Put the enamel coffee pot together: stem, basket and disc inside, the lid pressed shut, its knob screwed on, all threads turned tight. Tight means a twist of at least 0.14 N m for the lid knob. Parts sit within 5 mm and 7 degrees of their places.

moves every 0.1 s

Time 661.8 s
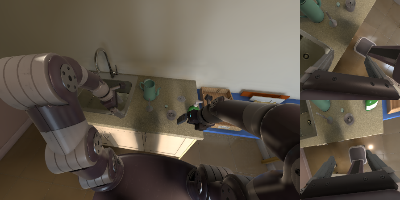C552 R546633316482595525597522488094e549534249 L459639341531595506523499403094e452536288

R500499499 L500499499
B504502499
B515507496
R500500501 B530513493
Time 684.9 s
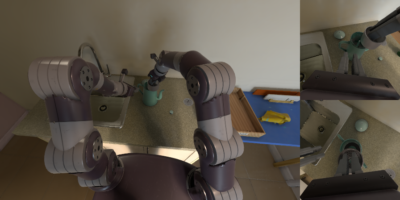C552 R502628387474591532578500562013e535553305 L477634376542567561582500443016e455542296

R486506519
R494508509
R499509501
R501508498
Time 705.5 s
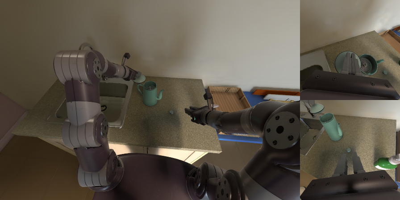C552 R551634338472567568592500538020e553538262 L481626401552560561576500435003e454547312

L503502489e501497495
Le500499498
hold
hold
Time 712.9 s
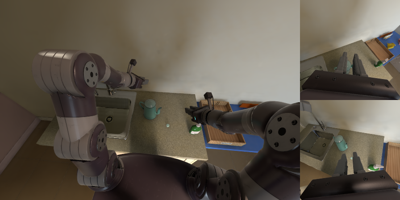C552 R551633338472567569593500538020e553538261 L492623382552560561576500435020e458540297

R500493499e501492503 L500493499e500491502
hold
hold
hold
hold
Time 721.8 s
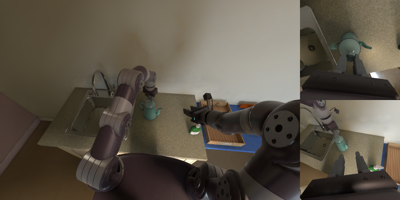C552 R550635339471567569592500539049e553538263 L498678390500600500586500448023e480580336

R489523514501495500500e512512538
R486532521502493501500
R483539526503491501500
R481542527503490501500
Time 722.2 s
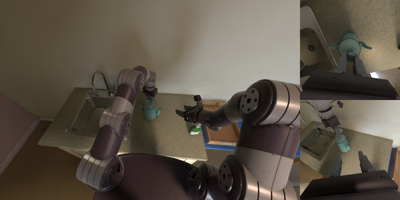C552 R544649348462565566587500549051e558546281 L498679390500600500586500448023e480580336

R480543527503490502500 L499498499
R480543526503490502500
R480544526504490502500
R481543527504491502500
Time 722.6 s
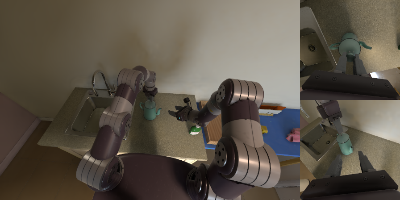C552 R536668360451561563579500561051e560564303 L498679390500600500586500448023e480580336

R481544528503491502500
R481543527503490501500
R482540525503491501500
R484536522502492502500
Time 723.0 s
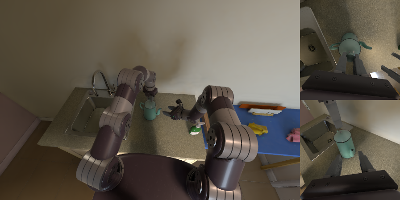C552 R528686371441557557570500571051e559584317 L498679390500600500586500448023e480580335

R488526516502494502500
R492516510501496501500
R496507504
hold
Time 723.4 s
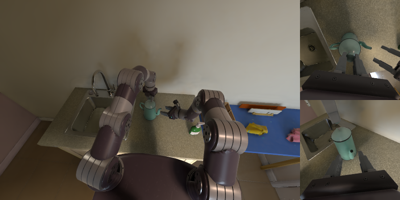C552 R526693375438556555566500575051e559594322 L498679389500600500586500448023e480580335

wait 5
R500499499
hold
hold
R500499499
hold
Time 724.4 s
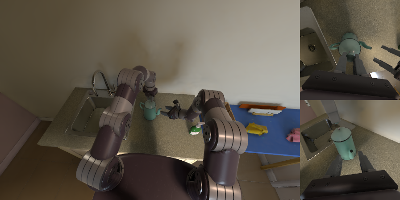C552 R526693376438556555566500575051e559594322 L498679390500600500586500448023e480580335

L500500499500500500507
R496502502 L499504498
R491506506 L498507498
R486510511 L497508498500500500507
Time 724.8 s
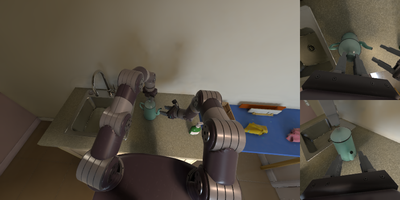C552 R524694378438556555566500575051e557596323 L498681389500600500586500448024e480581336

R483513514 L498507499
R482513513 L499507499
R485511511501500500497 L499506498
R489508508 L500505498
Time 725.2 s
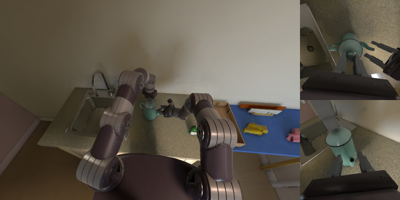C552 R517700383438556555566500575048e553603325 L497684389500600500586500448024e480583336

R492505504500500500497 L500504498
R496502501 L500504498
R499500500500500500497 L499502499
L499501499
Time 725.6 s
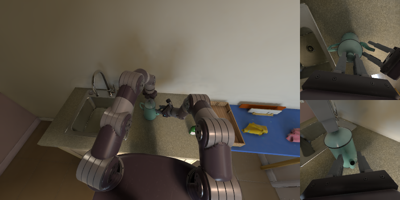C552 R516701385437556555566500575042e551605326 L497685389500600500586500448024e480584337

R500500499501500499497 L499501499
hold
R499499499500501500497
hold
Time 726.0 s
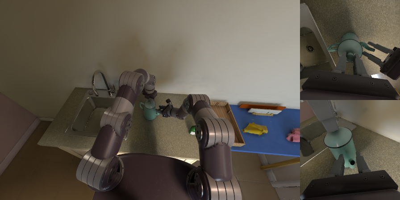C552 R516701385438556555567500575036e551605326 L497685389500600500586500448024e480584337

R500499499500500500497
hold
R500499500500500500497
hold
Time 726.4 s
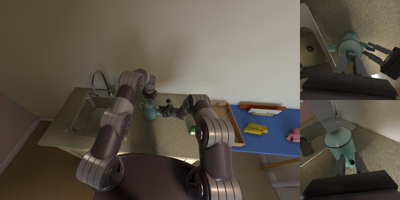C552 R516701385438556555566500575030e551605326 L497685390500600500586500448024e480584337

R499499499500500500497
hold
R499499499500500500497
hold
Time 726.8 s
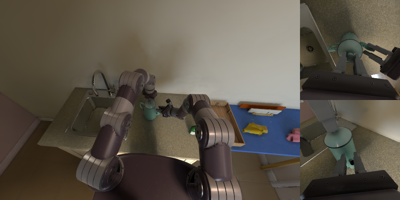C552 R516701385438556555566500575024e551605326 L497685390500600500586500448024e480584337

R500499499500500500497 L499501499500501500490
L499501499500515500500
R500500499500500500497 L499501499501536500500
L499501499501551500500
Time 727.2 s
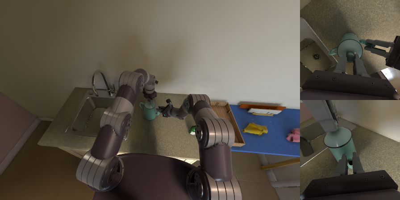C552 R516701385438556555566500575019e551605326 L497685389500600500564500423023e480584337

R499499499500500500497 L500501499501557501500
L500501499501558501500
L500501499501558501500
L499501499501558500500
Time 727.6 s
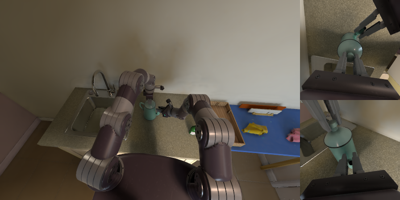C552 R516701384438556555566500575018e551605326 L497685390500600500486500401023e480584337

L500501499501558500500
L500501499501558501500
L500501499501558500500
L500501499501558500500
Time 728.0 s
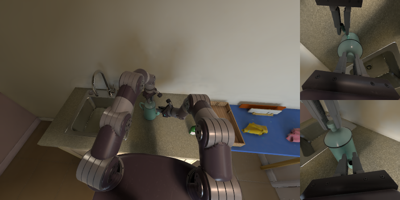C552 R516701384438556555566501575018e551605326 L497685390500600499418500443023e480585337

L500501499501558500500
L500501498501558500500
L500501498501558500500
L500501498501559500500
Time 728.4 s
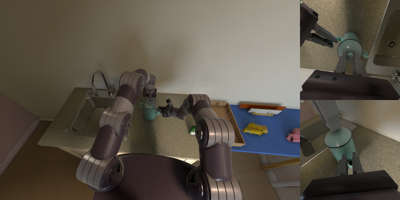C552 R516701384438556555566500575018e551605326 L498685390500600500403500523023e480585337

L500501498501558500500
L500501498501558500500
L500501498500558500500
L500501498500558500500
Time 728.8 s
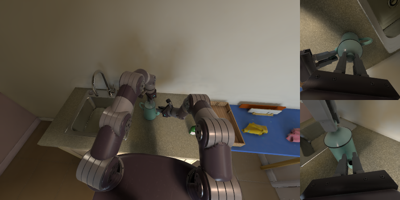C552 R516701384438556554566501575018e551605326 L498685390500600500452500588023e481584337

L500501498501558500500
L499501498501558500500
L499501498500558500500
L499501498501558500500
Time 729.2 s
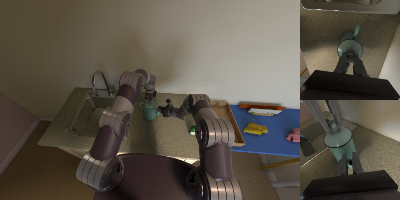C552 R516701385438556554566501575018e551605326 L498685390500600500533500594023e481584337

L499501498501558500500
L499501498501557500500
L499501499501558500500
L499501499501558500500
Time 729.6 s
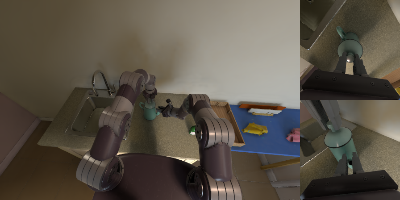C552 R516701385438556554566501575018e551605326 L498685389500600500592500539023e480584337

L499501499501558500500
L499501499501545500500
L499501499501525500500
L499501499500510499500
